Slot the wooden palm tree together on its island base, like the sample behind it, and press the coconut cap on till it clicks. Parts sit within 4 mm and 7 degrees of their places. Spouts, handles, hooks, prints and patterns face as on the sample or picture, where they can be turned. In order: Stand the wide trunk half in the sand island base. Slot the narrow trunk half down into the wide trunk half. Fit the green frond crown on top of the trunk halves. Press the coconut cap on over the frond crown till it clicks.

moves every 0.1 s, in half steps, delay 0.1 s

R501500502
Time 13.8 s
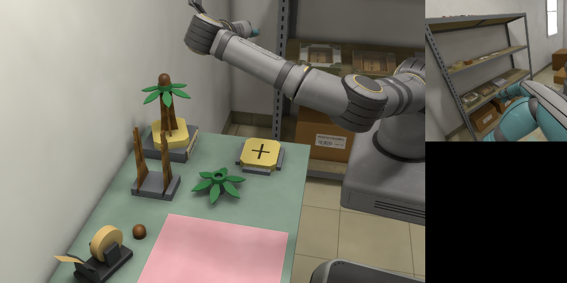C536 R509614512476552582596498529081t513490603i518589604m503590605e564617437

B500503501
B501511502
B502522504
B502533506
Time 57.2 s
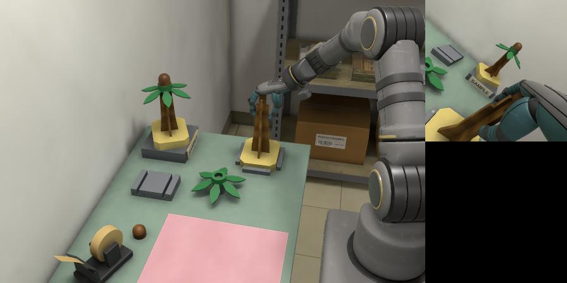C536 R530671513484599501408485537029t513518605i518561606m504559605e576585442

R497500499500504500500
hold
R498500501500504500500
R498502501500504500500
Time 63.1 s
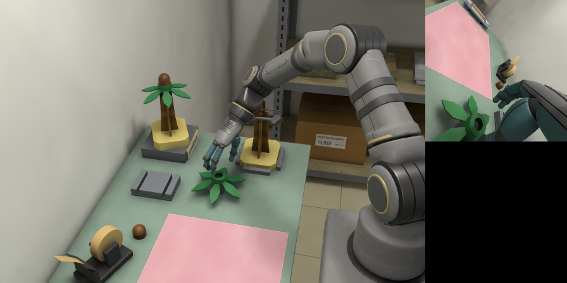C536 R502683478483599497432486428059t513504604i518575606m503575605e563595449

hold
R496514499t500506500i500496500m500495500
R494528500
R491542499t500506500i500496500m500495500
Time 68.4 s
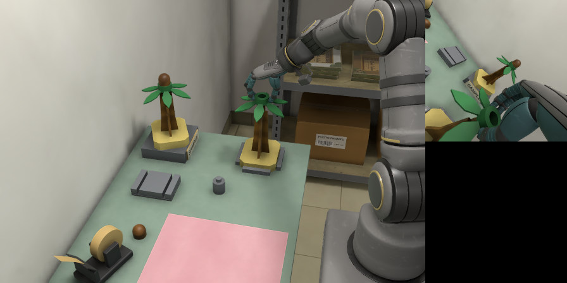C536 R528658511493599515404489524032t513515605i518560605m503560605e574578433

R500534500
R500530500
R498522501
R498514501
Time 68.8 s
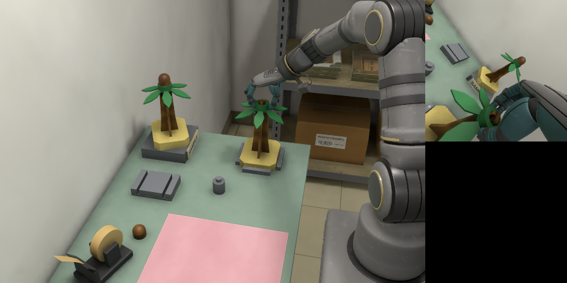C536 R528663511493599516404489524032t513515605i518560605m503560605e575579435

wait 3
Rt500503500i500499500m500499500
Rt501500500i500500501m500499500
R498500501t500499500i500501500m500501500
Rt500498500i500501500m500502500
Rt500498500i500502499m500503500
Rt500497500i500503500m500503500
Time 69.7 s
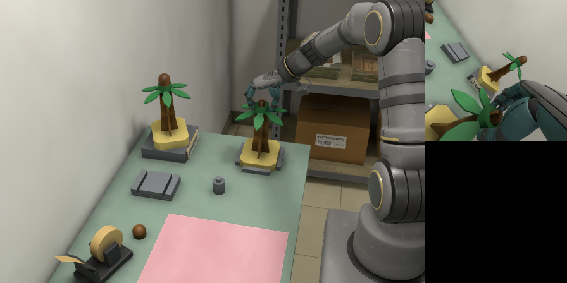C536 R528663511493599515404489524036t513513605i518561606m503562605e575580435

Rt500491500i500510500m500509500
Rt500491500i500510500m500509500
Rt500495500
Rt500499500
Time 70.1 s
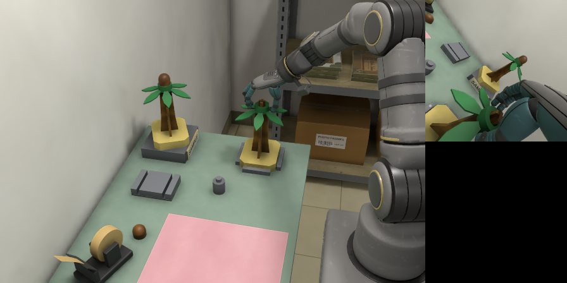C536 R528664511493599515404489524052t513506605i518570605m503570606e575580435

Rt500501500
hold
R500490500
R500474500
R494458494500498500500
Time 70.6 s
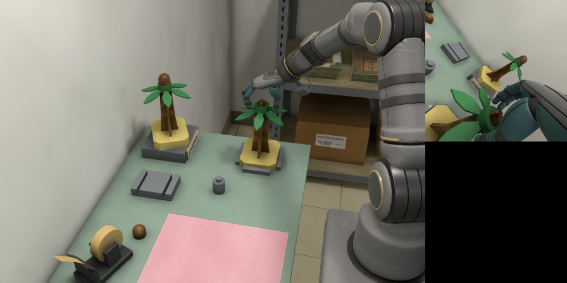C536 R528663511493599516404489524053t513506605i518572605m503572605e575579435

R481444483499494503500
R460456463497490503500
R433488436496486506500
R409522415496482506500
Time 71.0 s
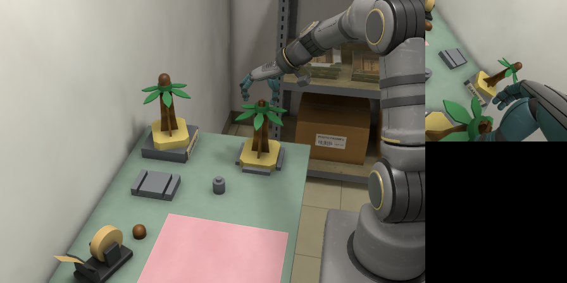C536 R523655506491599514403488520053t513506605i518572605m503572605e574577430

R396542403494480508500
R393550400494478508500
R394552397494478508500
R394552397493476509500
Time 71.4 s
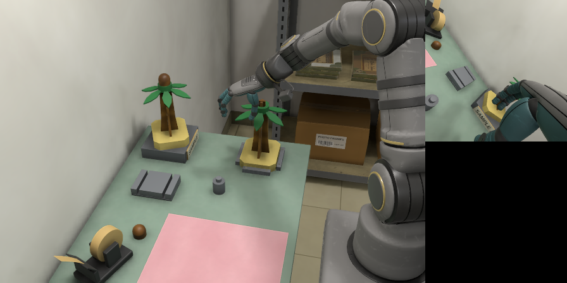C536 R506663490485598510402484509053t513506605i518572605m503572605e571577430

R394552395493474509500
R392552398493474511500
R392552398493474511500
R392552398493476511500
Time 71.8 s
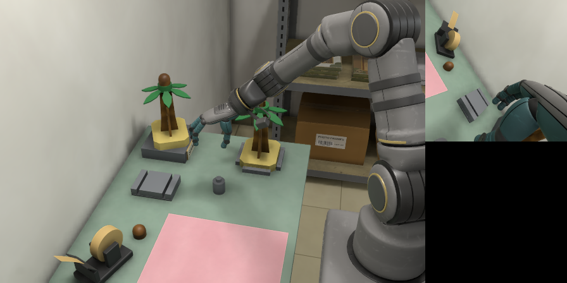C536 R491670475480598504402480497053t513506605i518572605m503572605e566580434

R392552398495476510500
R392550398494476508500
R392550398494476508500
R398552402494478508500
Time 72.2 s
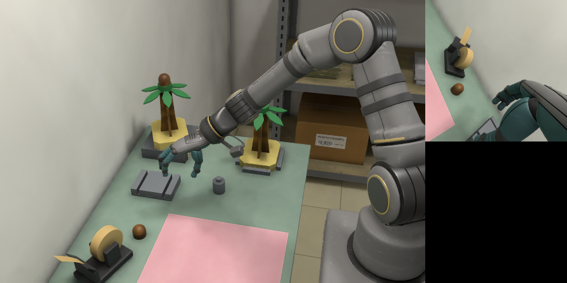C536 R471680457474597497405474483053t513506605i518572605m503572605e559588440

R407556410494482508500
R427556430496486506500
R453554455498490505500
R476542479
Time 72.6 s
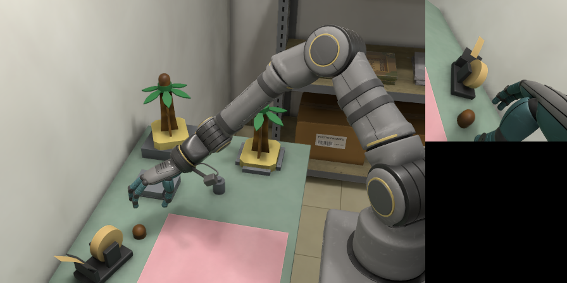C536 R459688445471596493408470476053t513506605i518572605m503572605e551598446

R491526493
hold
hold
R500500500
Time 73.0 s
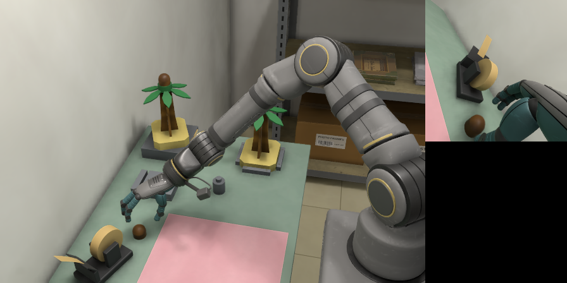C536 R457692443470595492408469474053t513506605i518572605m503572605e550601447

hold
R500502500t500502500i500497500m500497500
R497512499t500505500i500495500m500495500
R493526498i500495500m500495500
R489540498t500504500i500495500m500495500
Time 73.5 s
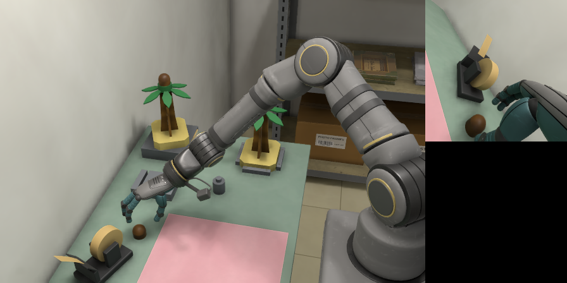C536 R457693443470595492408469475047t513509605i518568605m503568606e550603448

R486546496t500504500i500495500m500495500
R488542496t500504500i500495500m500494500
R489532498t500504500i500495500m500494500
R493520498t500504500i500495500m500494500
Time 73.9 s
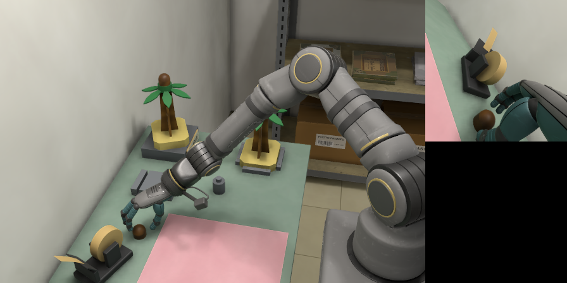C536 R455700442470595492408469474036t513513605i518562605m503562606e548609450

Rt500505500i500495500m500494500
Ri500495500m500494500
Rt500501500i500495500m500497500
Rt500502499i500498499
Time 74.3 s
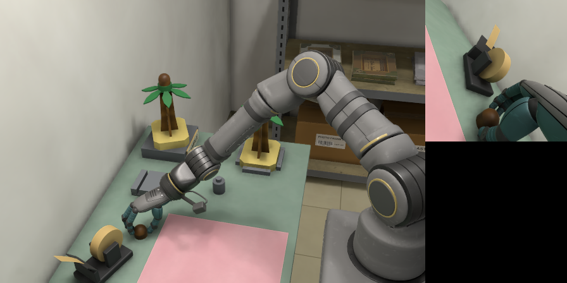C536 R454701442471595492408469474027t513517605i518557606m503556606e547610450

Rt500507499i500497499m501498499
hold
Rt500508499i500496499m500497498
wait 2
R500490500
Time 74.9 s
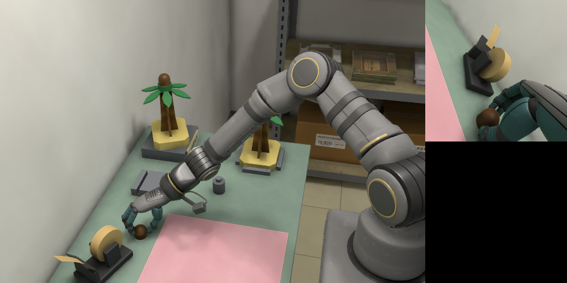C536 R454701442471595492408470474026t513518604i518557605m503556605e547610450

R501472502500502500500
R515448514500508500500
R535430532500516500500
R565424558498524501500t501506499
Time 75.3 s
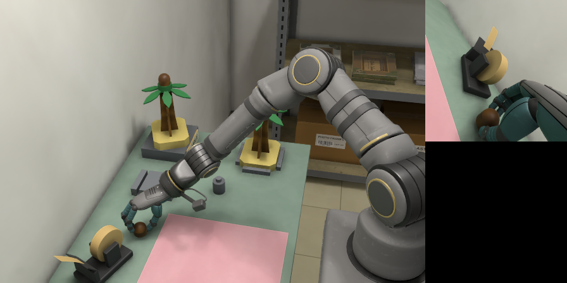C536 R456695444470595493407470478026t513518604i518557605m503555605e551605450

R587426580500530500500t501505500i499497500m501498500
R602428592500536500500t500506499
R608430596500540500500t500507499
R610432597500542500500i500496499m500497499
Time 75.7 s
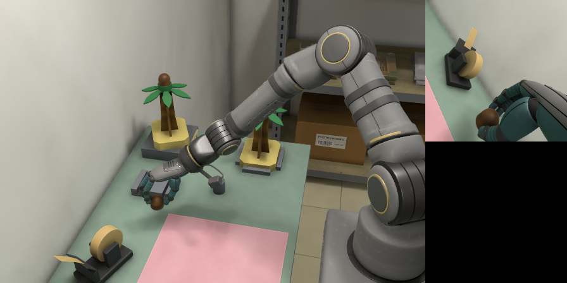C536 R469684456469595498405469493027t513517605i518557606m504556606e565593447

R611432599500544500500
R609432600500546500500e564436440
R609432600500548500500i500496499e554442435
R608432598499548498500e542448432
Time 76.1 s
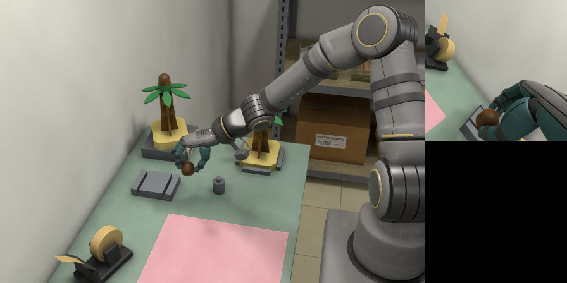C536 R489672474469595507407469519026t513518605i518557605m503556605e576582438

R608432598499548498500
R606432599499548498500
R607432600500546500500
R607430600500544500500
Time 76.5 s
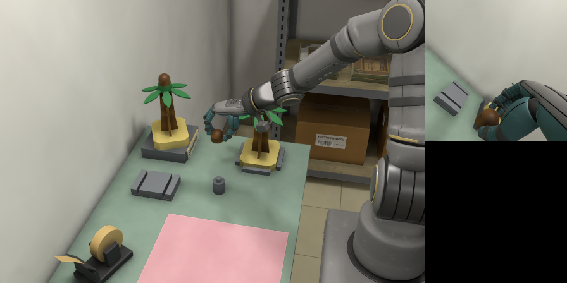C536 R504662488472595513414469541026t513518605i518557605m503556605e580575427

R607432600500542500500
R603438595502538499500
R594452586502534499500
R569482563500526500500
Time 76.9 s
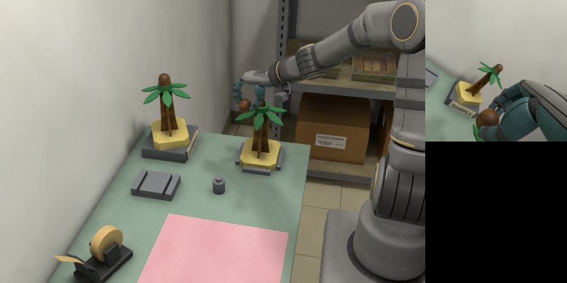C536 R522652504476595519425469559026t513518605i518557605m503556605e581572422

R540512537500518500500
R517522517
hold
hold
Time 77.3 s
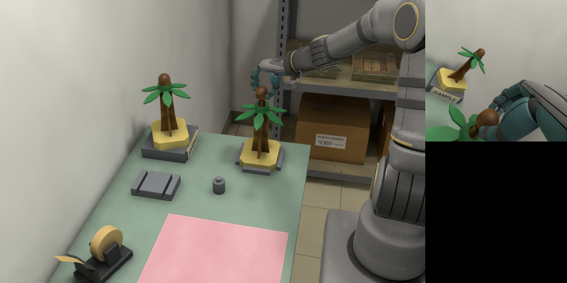C536 R529652511478595521432469566026t513518605i518557605m503556605e582573424

hold
hold
R498504501497502497500
R499506503494502496500
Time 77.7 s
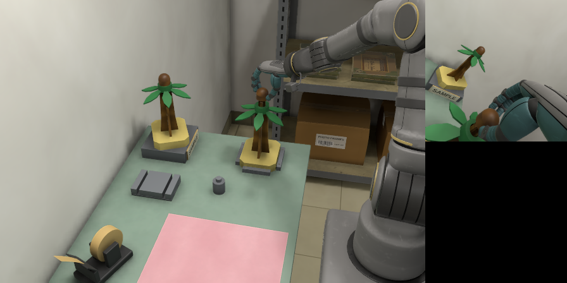C536 R529653511478595521432469566026t513518605i518557605m503556605e582573424

R499510503
R499512503495500498500
R498514501
R498514501
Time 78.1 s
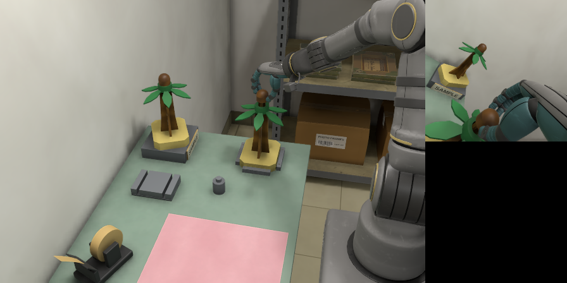C536 R529654511480596519432473568026t513518605i518557605m503556605e582574426

R498516501
R498518501
R498516501
R498512501
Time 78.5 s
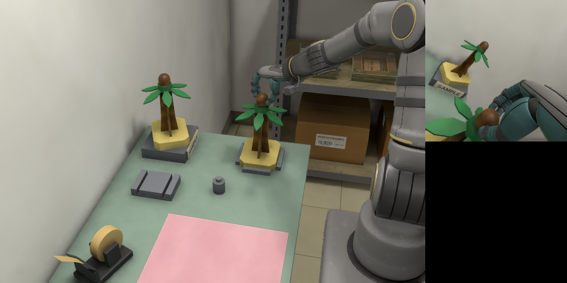C536 R529657511480596518432473568026t513518605i518557605m503556605e583575427

hold
R500504500
hold
hold
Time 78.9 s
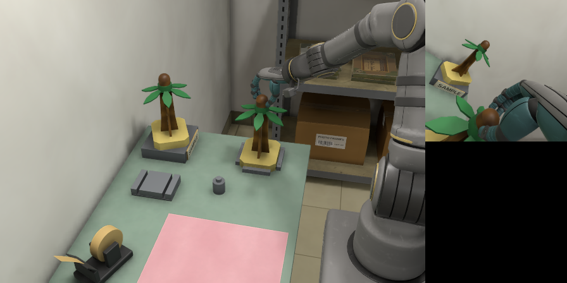C536 R529658511480596519432473568026t513518605i518557605m503556605e583575428

hold
Rt500505499i500497499m500498500
Rt500502500i500499500m500499500
Rt500499500i500501500m500501500
R498500501t500498500i500501500m500501500
Rt500498500i500502500m500502500
R498500501t500497500i500502500m500503500
Rt500496500i500506500m500506500
Rt500498500m500506500
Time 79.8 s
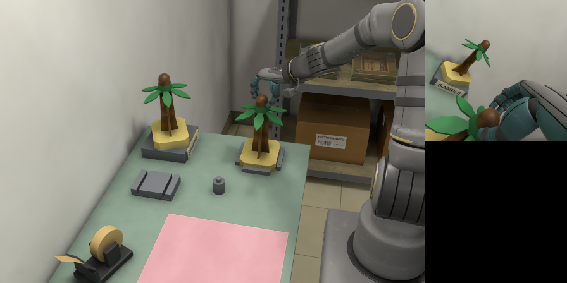C536 R529658511480596518432473568034t513514605i518561606m503560606e583575428

Rt500501500
Rt500501500
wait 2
R500496500
R499488498499500498500
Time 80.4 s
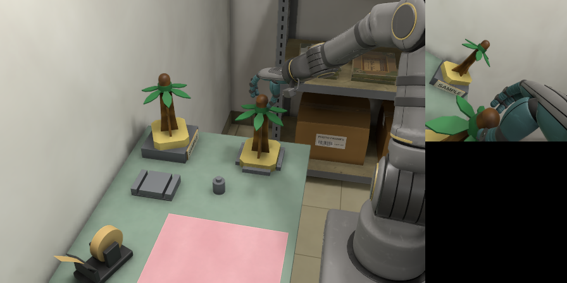C536 R529658511480596518432473568038t513514605i518565605m503564606e583575428

R501476496
R502468493498500494500
R503466490498500494500
R504476492
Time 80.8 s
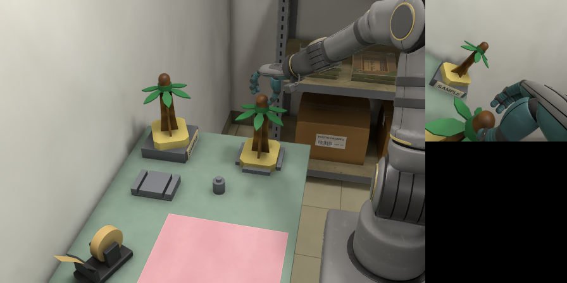C536 R529653510482597518431475568038t513514605i518565605m503564606e581573424

R502486495
hold
hold
hold
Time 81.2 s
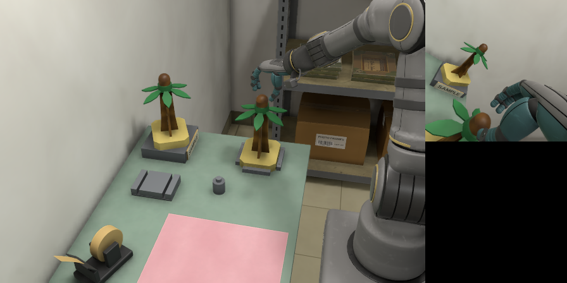C536 R530652509483597517431475568038t513514605i518565605m503564606e580573422

R498502501t500503500i500497500m500496500
Rt500509500i500491500m500491500
R498504501t499512500i500487500m500487500
Rt499511500i500489500m500494500
Rt500504500m500494500
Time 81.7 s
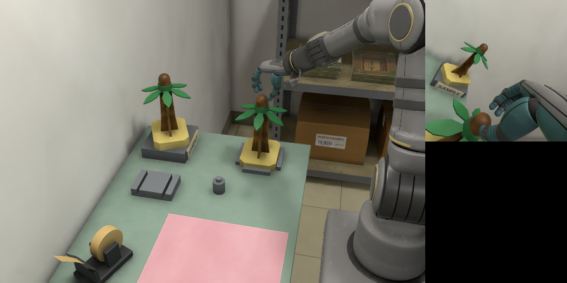C536 R530652510483597517431475568019t513523605i518554606m503554606e580573423

R498502501t500504500
R498504501t501506498i499495498m500496498
Rt500502500i499500500m500499500
R500504500i500501500
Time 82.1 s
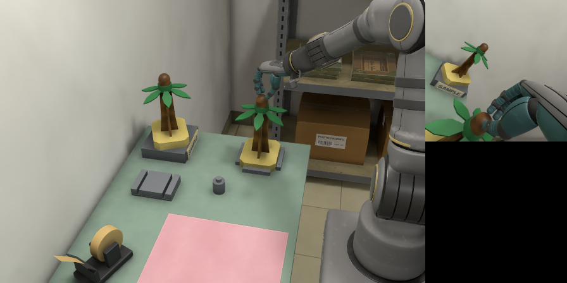C536 R530653510483597517431475568007t513529604i518548605m503549605e580573423

hold
R500506500
R498508501m500500499
R498512501
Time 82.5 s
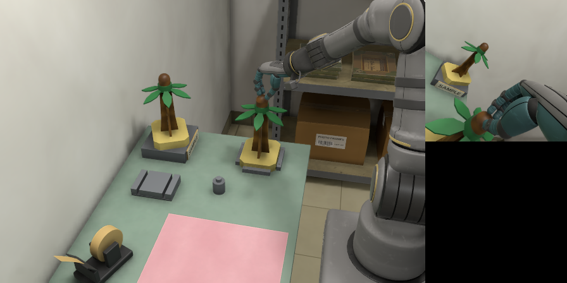C536 R530653510483597518431475568010t513528605i518550605m503550605e581573423

R497514499
R499516498
R499518498
R500522500m500500502
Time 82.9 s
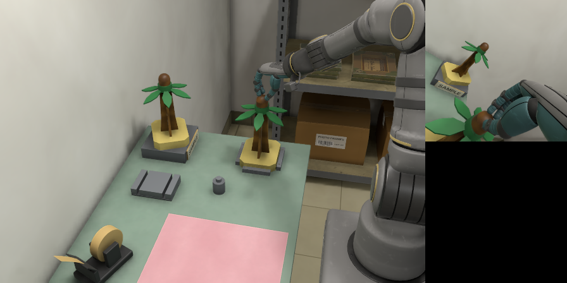C536 R530654509482597518431475568010t513528605i518550605m503551604e581573424

R498524501
R498528501
R498532501
Rm501499503
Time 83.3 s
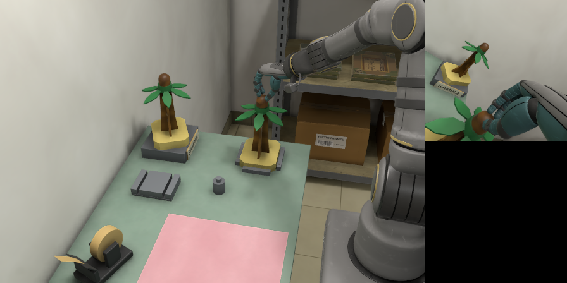C536 R530654509482596519431474567010t513528605i518550605m503551603e581573424

R498532501495500498500
Rt500501499m500499504
hold
hold
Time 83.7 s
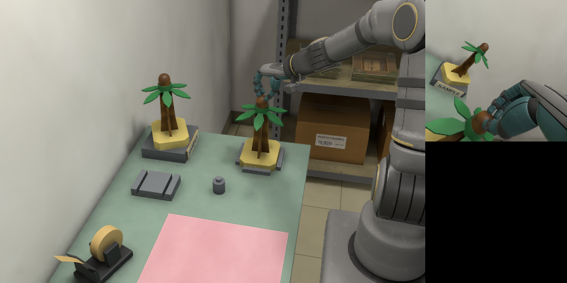C536 R529654509482596519431474567010t513528604i518550605m504550603e581573424

Rt500505499i499498500m500502503
R501524502t500508498i499497499m500501501
R501514502
R501500502
R498488501
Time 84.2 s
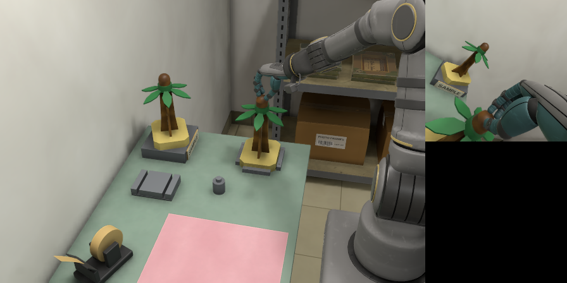C536 R530654509482597518431475568009t513530604i518551605m503551603e581573424

R500484500
R498484501i500496499
Ri500498499
Rt501502499i500498499m500499500
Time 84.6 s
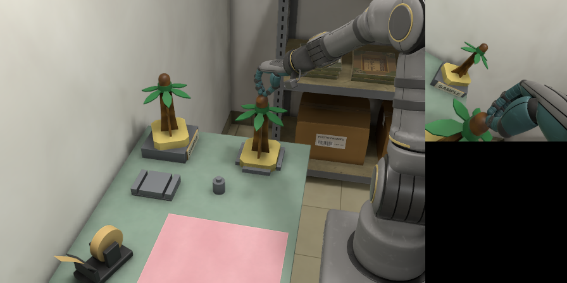C536 R530652510483597517431476568001t513535602i517547604m503551604e580573422

Rt500493502i501503501m500499501
hold
Rt499490502i500507502m500503501
R500502500t500488501i500511501m500509500
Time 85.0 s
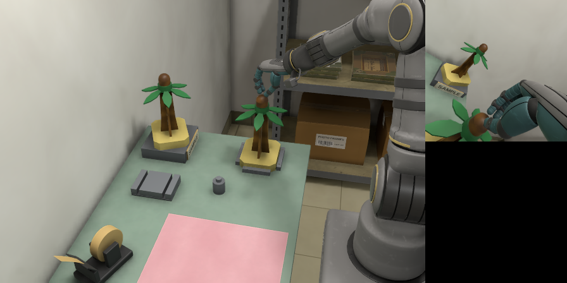C536 R530652510483597517431476568010t513529604i518550605m503551605e580573422

R498504501t500485500i500514500m500514500
R498506501t500489500
R498508501i500506500
hold
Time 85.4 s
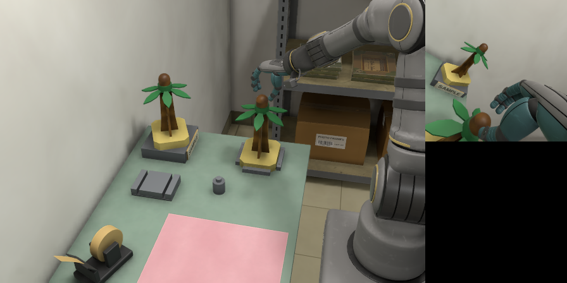C536 R530653510483597517431476568036t512515604i518564605m503564605e580573423

R500508500
R498510501
R498514501
R497518503
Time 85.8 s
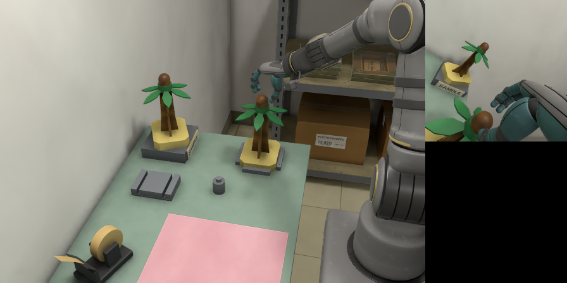C536 R530654510483597517431476568038t512514604i518564605m503565605e580573424

R497520503
R495520504
R495520504
hold
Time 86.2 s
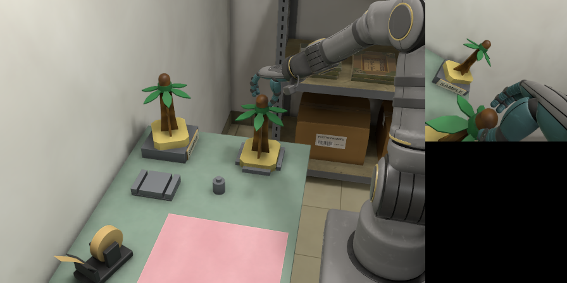C536 R529657510483597517431476568038t512514604i518564605m503565605e581574426

hold
R498504501
hold
hold
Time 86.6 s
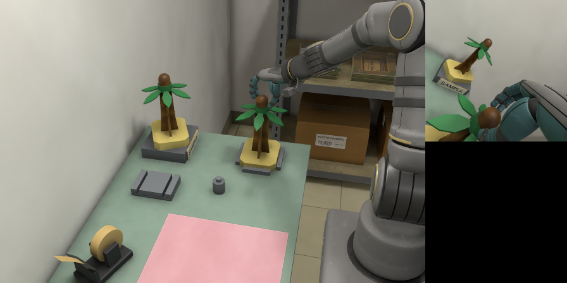C536 R529658510483597517431476568038t512514604i518564605m503565605e582575427

hold
Rt500506500i500495500m500495500
hold
Rt500505500i500494500m500495500
Rt500504500i500494500m500495500
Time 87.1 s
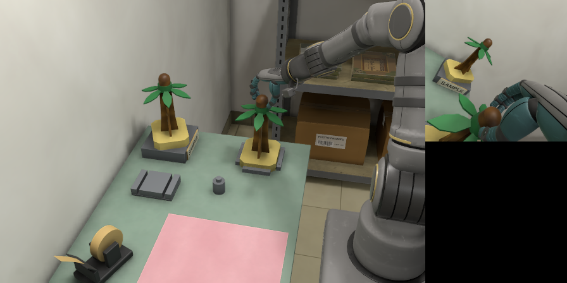C536 R529658510483597517431476568030t512519604i518560606m503561605e582575427

Rt500499500i500499500m500495500
Rt500501500i500498500m500499500
Rt501506499i500496499
Rt501508498i500495498m500500499
